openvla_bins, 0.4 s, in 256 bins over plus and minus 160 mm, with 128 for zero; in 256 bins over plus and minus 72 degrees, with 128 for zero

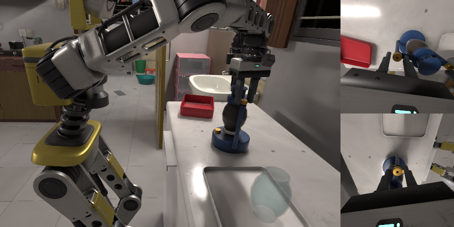R 226 -44 647, -5 91 40, -94 9 -32, 34. L 240 -106 790, -5 92 40, -13 39 -91, 34. Base. Camera 412, 5 -92 -40

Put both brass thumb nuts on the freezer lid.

128 128 128 124 195 157 79 128 128 128 125 194 157 79 128 128 128
